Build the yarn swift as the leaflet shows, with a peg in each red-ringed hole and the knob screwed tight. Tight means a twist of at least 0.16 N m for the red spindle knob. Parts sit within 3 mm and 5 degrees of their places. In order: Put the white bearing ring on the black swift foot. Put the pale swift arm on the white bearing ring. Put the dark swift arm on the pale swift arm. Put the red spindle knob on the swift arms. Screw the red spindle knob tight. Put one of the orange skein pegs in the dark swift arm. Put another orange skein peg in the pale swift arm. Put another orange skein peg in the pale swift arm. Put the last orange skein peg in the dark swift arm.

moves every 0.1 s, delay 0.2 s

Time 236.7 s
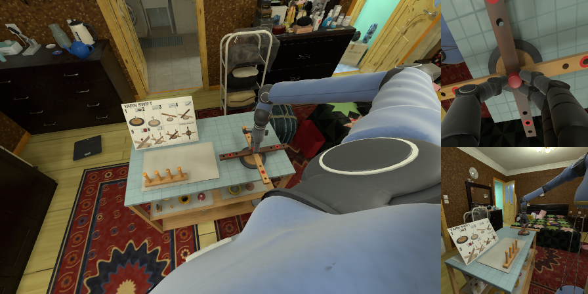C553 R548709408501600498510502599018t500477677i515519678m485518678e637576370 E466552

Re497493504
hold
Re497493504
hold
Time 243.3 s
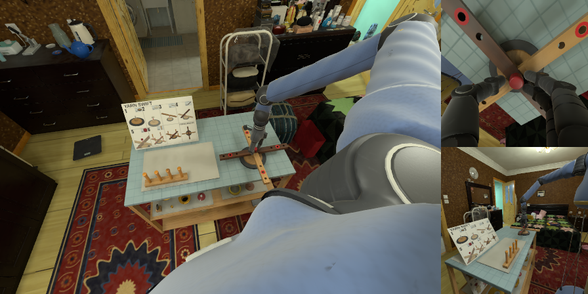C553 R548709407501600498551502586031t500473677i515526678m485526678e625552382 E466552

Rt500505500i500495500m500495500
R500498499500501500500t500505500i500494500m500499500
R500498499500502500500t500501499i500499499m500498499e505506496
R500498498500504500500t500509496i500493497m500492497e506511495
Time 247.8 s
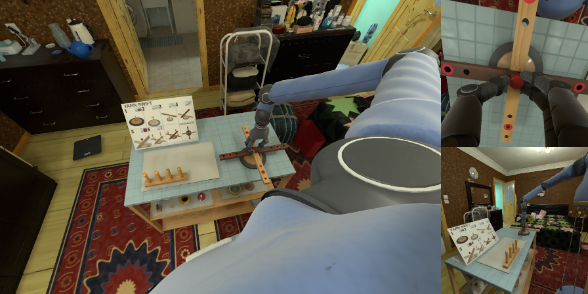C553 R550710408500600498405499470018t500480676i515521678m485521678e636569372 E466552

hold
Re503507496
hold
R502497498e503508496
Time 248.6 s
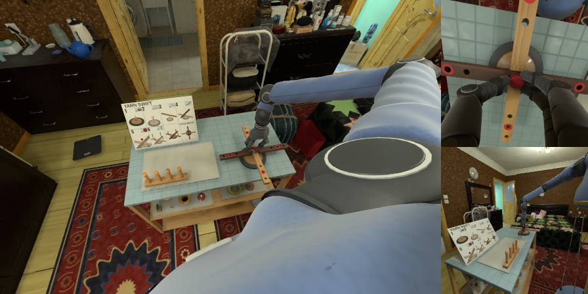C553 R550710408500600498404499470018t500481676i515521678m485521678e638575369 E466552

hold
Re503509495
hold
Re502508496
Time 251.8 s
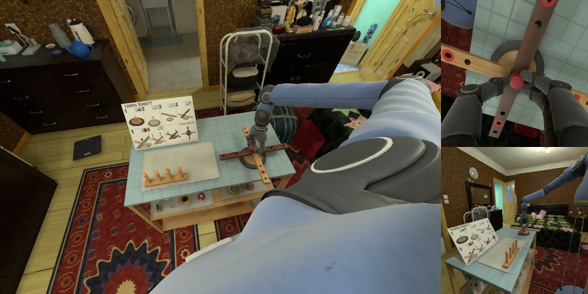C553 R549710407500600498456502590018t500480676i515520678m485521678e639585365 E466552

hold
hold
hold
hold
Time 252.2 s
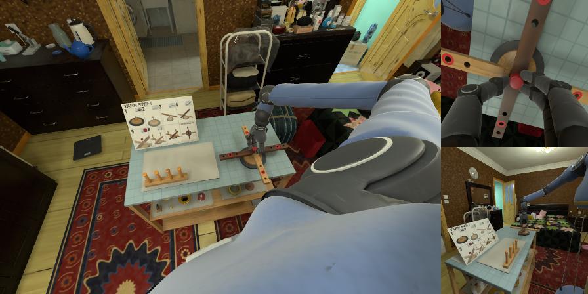C553 R549710407500600498457502590018t500480676i515520678m485521678e639585365 E466552

R500498499
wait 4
Rt500510497i500491497m500491497
Rt500501500i500499500m500499500
Rt500499500i500501500m500501500
Rt500498500i500503500m500503500
Rt500497500i500504500m500504500
Rt500493500i500507500m500507500
Rt500491500i500508500
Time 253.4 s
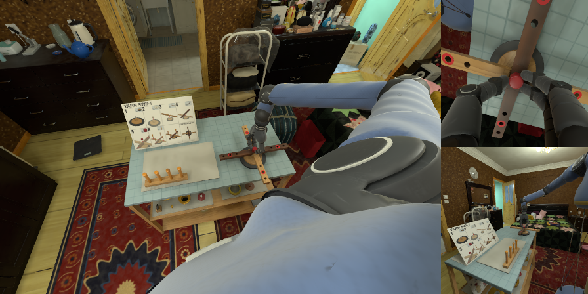C553 R549710407500600498457502590023t500477677i515523678m485523678e639585365 E466552

Rt500494500i500506500
Ri500502500
hold
R499497498
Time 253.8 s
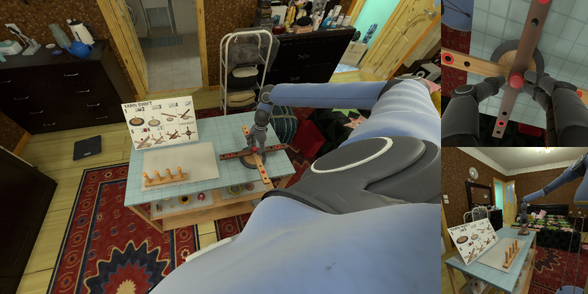C553 R549710407500600498457502590038t500469677i515530678m485529678e639585365 E466552

R499493498
R500487498
R500481498
R500482499
hold
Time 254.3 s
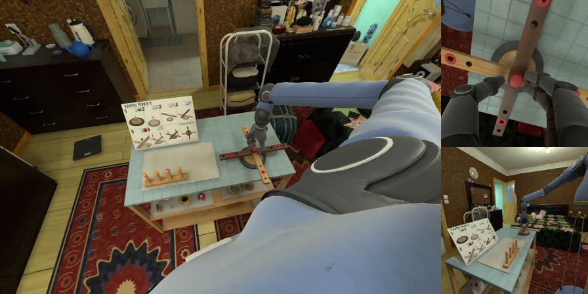C553 R549707407500600498457502590038t500469677i515530678m485529678e640583365 E466552

R500496499
hold
hold
Rt500497501i500502501m500503501
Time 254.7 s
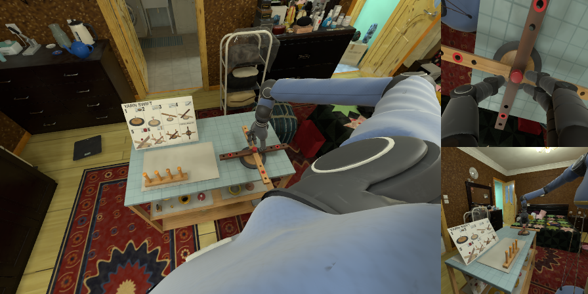C553 R549704407500600498457502590038t500469677i515530678m485529678e640582365 E466552

Rt500484505i500515504m500516504
Rt500462505i500531504m500532504
Rt500447500i500550501m500550501
Rt500454495i500547496m500547496
Rt500474495i500532495
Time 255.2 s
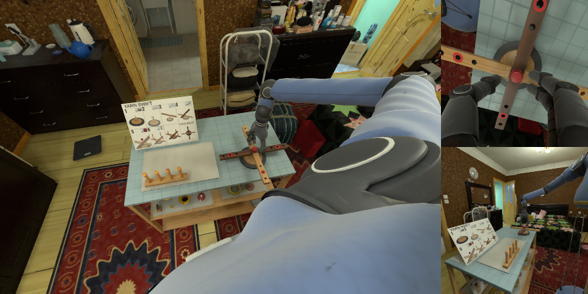C553 R549703407500600498457502590082t500445682i515550683m485550683e640582365 E466552

Rt500488496
hold
hold
R499488499t500507500i500493500m500493500
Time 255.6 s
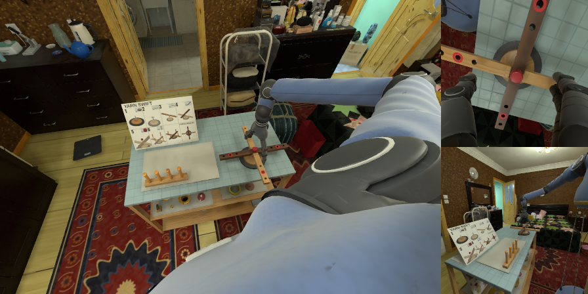C553 R549704407500600498457502590152t500409677i515589678m485589678e640582365 E466552

R498478498t500512500i500488500m500488500
R495472497501501501500t500512500m500489500
R490475494t500510499i500490499m500490499
R482483491501502503500t500507500i500489500m500489500
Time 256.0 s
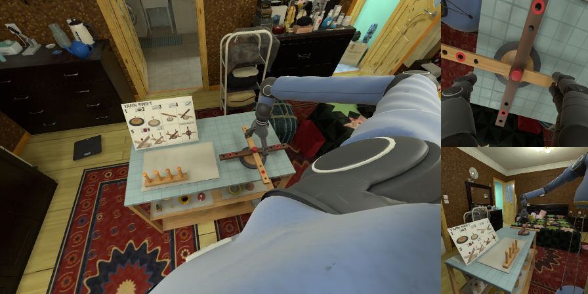C553 R548698407500600498457502590141t500417677i515580679m485581679e641579364 E466552

R475490490501504505500t500506500i500489500m500489500
R472494488501505506500t500506500i500488500m500488500
R471496487502505506500t500507500i500489500m500489500
R471497487502505507500t500507500i500489500m500489500
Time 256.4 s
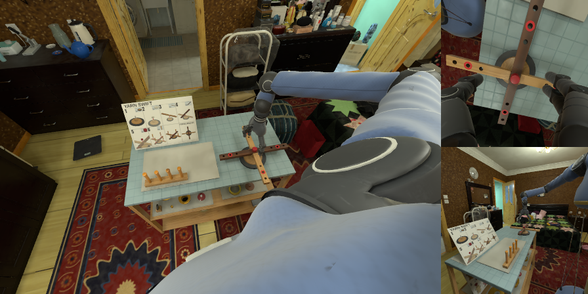C553 R540692404495600500461498592119t500426677i515568678m485568678e641579365 E466552

R471498487502505507500t500508500i500488500m500488500
R471498487502505508500t500508500i500488500m500488500
R471498487502505509500t500509499i500488497m500488497
R472498487502506509500t500509500i500488491m500488491
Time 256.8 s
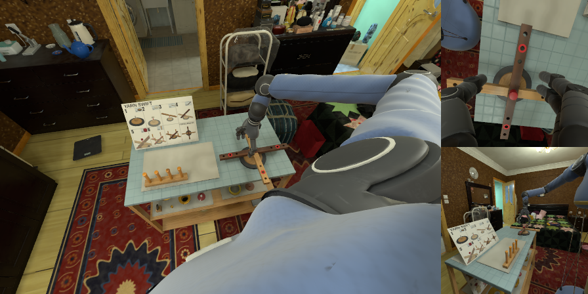C553 R527691398485599504470492595094t500436677i515553678m485553678e640582365 E466552

R472499487502507510500t500510500i500488486m500488486
R472499487502507510500t500509500i500488485m500488485
R472499487501506510500t500511496i500489490m500489490
R471499487501506511500t500512490i500497495m500497495
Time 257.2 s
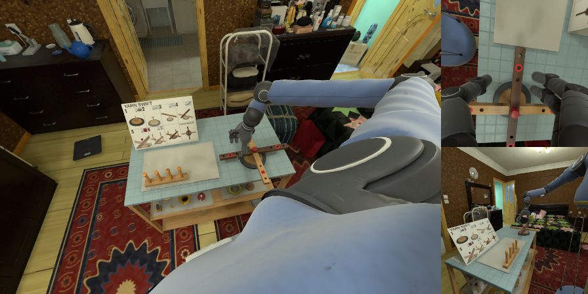C553 R516691394474596508479487597070t500446677i515538668m485538668e641583364 E466552

R472499487501507511500t500512485i500498498m500498498
R472499487501507512500t500512486i500497500m500497500
R472499487501506512500t500510491m500497500
R472499487501506512500t500506499i500499500m500499500e504503494
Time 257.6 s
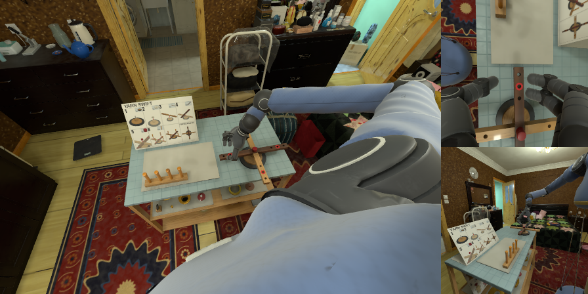C553 R503691389460591512492483598046t500463663i515531660m485531660e642586362 E466552

R471500486500507512500t500500503i500496498m500496498e503505495
R471500487500507512500t500498500i500499500m500499500
R471501487500506512500t500500498
R471500487500506512500t500503497
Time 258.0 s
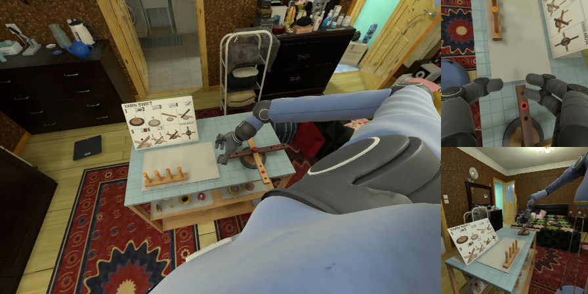C553 R492691385449585516502483598038t500467662i515528659m485528659e642590361 E466552

R471501486500505512500
R472501486500505511500
R472502487499505511500
R471503487499505511500
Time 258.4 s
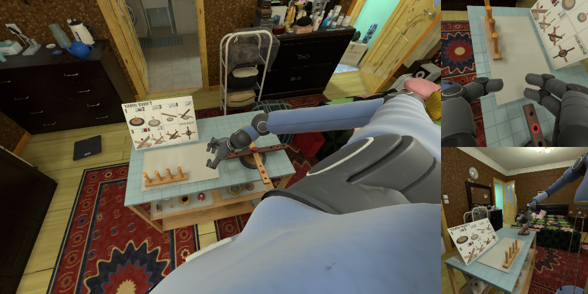C553 R480692380438576520513485598036t500469659i515528660m485528660e640599358 E466552

R471504488499505511500
R471506486499504511500
R472507487499504510500
R473509488499504510500e490530489
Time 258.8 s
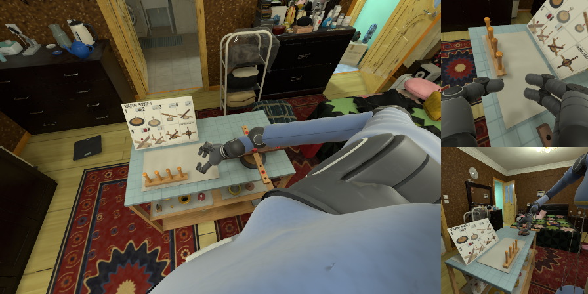C553 R466693375428565523523491597036t500470659i515528660m485528660e637611355 E466552

R473511488499503509500
R474514489499503508500
R477518490499503508500
R483523492499503507500
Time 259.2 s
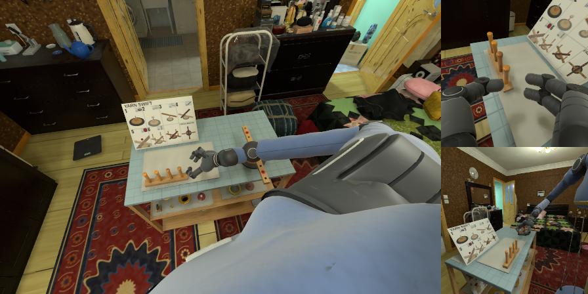C553 R455698371422557525528496596036t500470659i515528660m485528660e631624350 E466552

R488526494500502506500
R491522497500501504500
R492516499
R494508501
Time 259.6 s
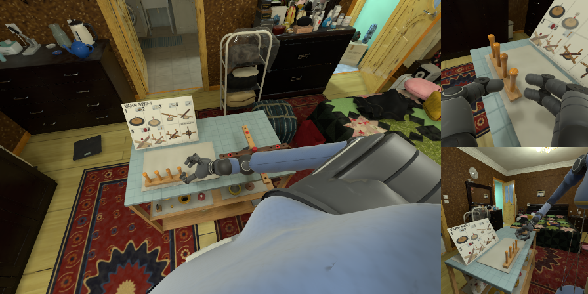C553 R450707369418551527531499595036t500470659i515528660m485528660e627636344 E466552

R497505500
hold
hold
R499499499
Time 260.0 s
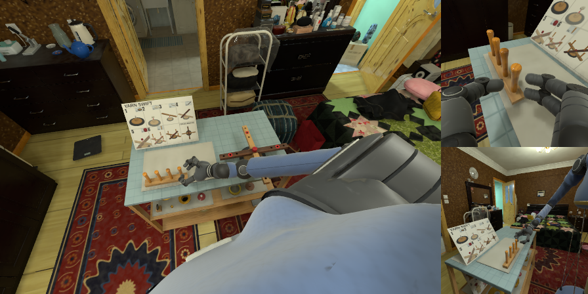C553 R448711369418550527531500595036t500470659i515528660m485528660e626638343 E466552

hold
hold
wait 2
Re503507487
Re504514477
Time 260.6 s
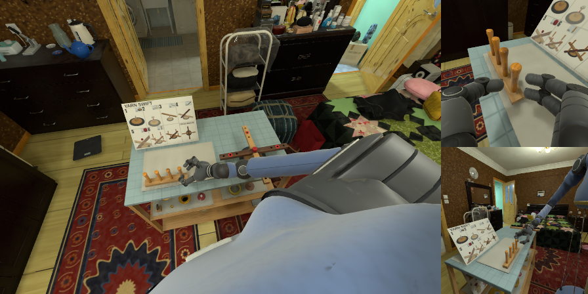C553 R448711369418550527531500595036t500470659i515528660m485528660e625638343 E466552

R500499497e504517473
Re503516474
Re501517473
Re500518472
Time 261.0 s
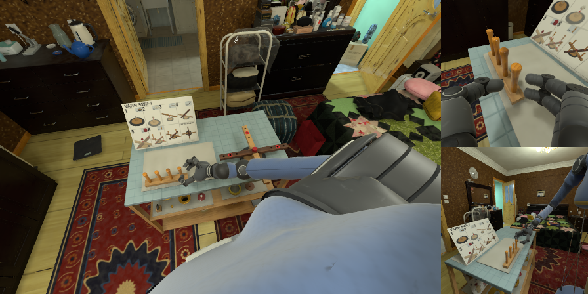C553 R448711369418550527531500595036t500470659i515528660m485528660e626645333 E466552

Re499518471
Re498518471
Re497518470
Re495519469
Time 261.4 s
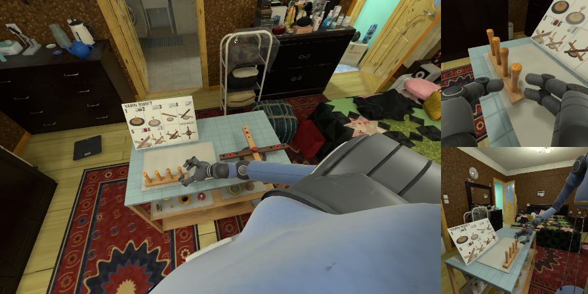C553 R448711369418550527531500595036t500470659i515528660m485528660e626653321 E466552

Re494517471
hold
hold
hold
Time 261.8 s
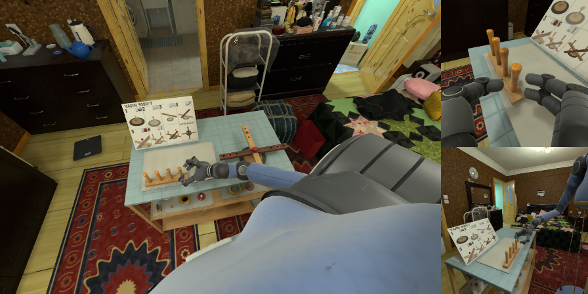C553 R448711369418550527531500595036t500470659i515528660m485528660e623660310 E466552

hold
hold
R494499502500500501500t500502500i500498500m500498500
R488500506i500498499
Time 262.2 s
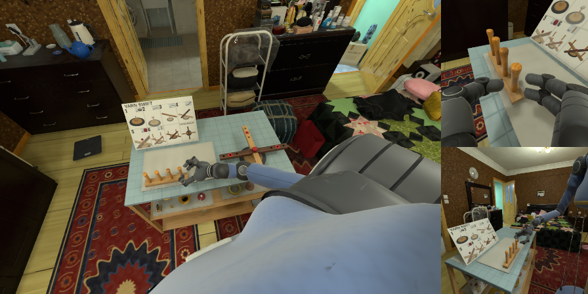C553 R448711370418550527531500595036t500470659i515528660m485528660e623659310 E466552

R486500506t500504499i500496499m500497499
R489500504t500501500i500499500m500499500
hold
R498498500
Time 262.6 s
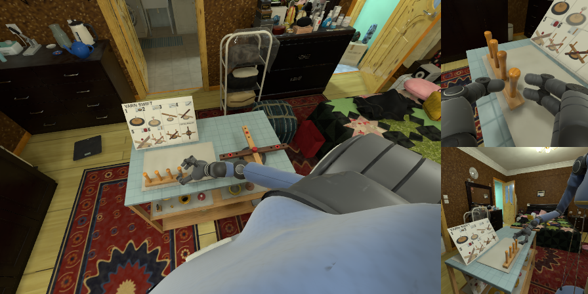C553 R444712372417550527531500595031t500472658i515526660m485526660e619662312 E466552

Ri500501500
hold
Rt500504500i500496500m500496500
Rt500505500i500495500m500495500
Rt500505500m500495500
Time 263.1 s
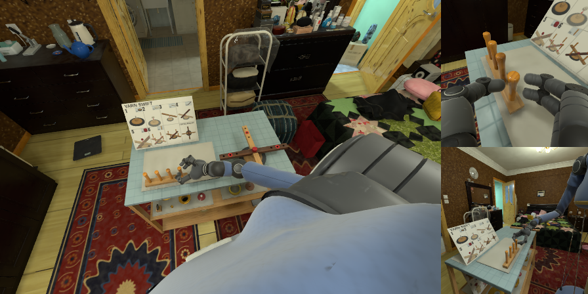C553 R443711372417550527531500595032t500472659i515526660m485526660e618663312 E466552

Rt500504500i500495500m500495500
Ri500495500m500495500
Rt500503500i500495500m500495500
Rt500503500i500495500m500495500
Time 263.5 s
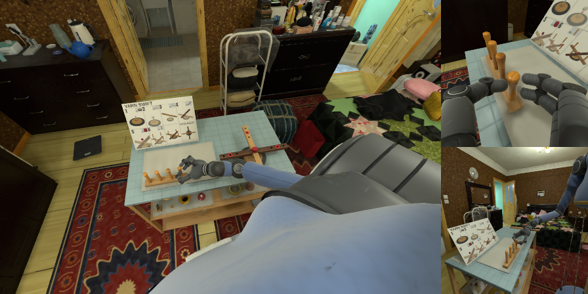C553 R443711372417550527531500595020t500478659i515520660m485520660e618662312 E466552

Rt500500499i500495500m500495500
Rt500498500i500500499m500495500
Ri500501499m500495500
Rm500495500
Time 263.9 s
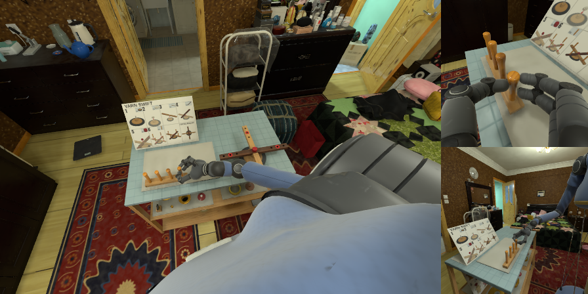C553 R443711372417550527531500595014t500479659i515516661m485515660e618662312 E466552

Rm500498500
Rt500506498i500496499m500498498
Rt500510496i500494498m500496497
Rt500508496i500495498m500497497
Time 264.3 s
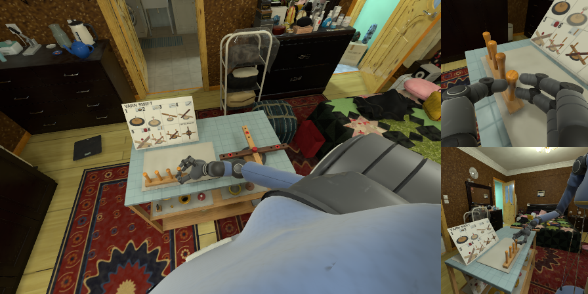C553 R443711372417550527531500595015t500477659i515518660m485511661e618662312 E466552

Rt500507497i500495498m500494497
Rt500508496i500494497m500492496
Rt500509496i500493497m500491496
Rt500509495m500491495
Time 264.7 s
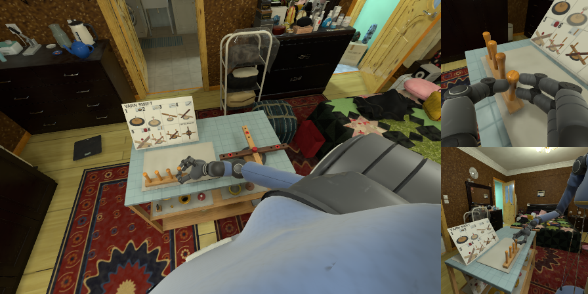C553 R443711372417550527531500595012t500480659i515516659m485512660e618662312 E466552

Rt500508496i500494498m500493496
Rt500503499i500498500m500498499
Rt500499500i500501500m500501500
Rt500498500i500503500m500503500
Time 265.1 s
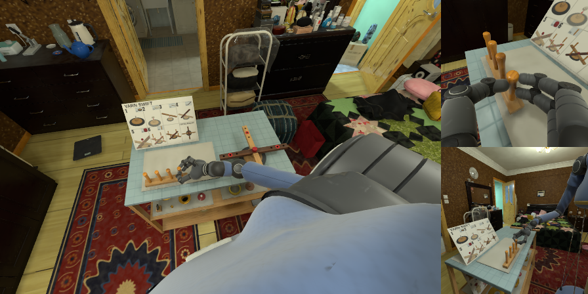C553 R443711372417550527531500595011t500480659i515515660m485512660e618662312 E466552

Rt500496500i500504500m500504500
Rt500495500i500504500m500505500
Rt500493500i500507500m500512500
Rt500497500i500506500m500510500
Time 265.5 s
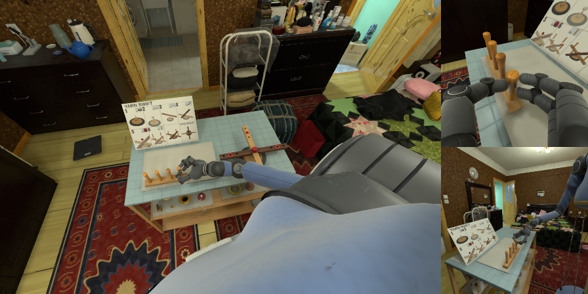C553 R443711372417550527531500595017t500477659i515519660m485515660e618662312 E466552

hold
hold
Ri500501500
hold
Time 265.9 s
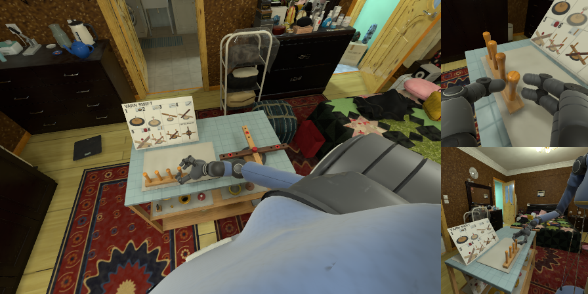C553 R443711372417550527531500595030t500473659i515525660m485525661e618662312 E466552

hold
hold
R498499498
hold
R498499499
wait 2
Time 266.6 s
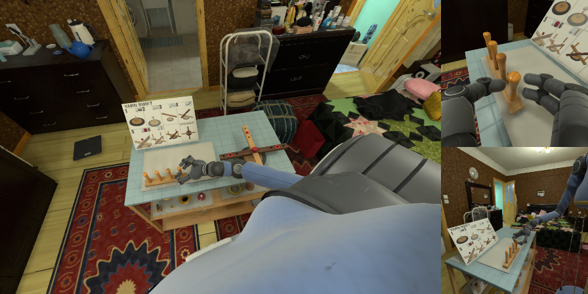C553 R442712372417550527531500595030t500473659i515525660m485525661e618663312 E466552

hold
Rt500506500i500495500m500494500
hold
Ri500495500
Rt500503500i500495500m500494500
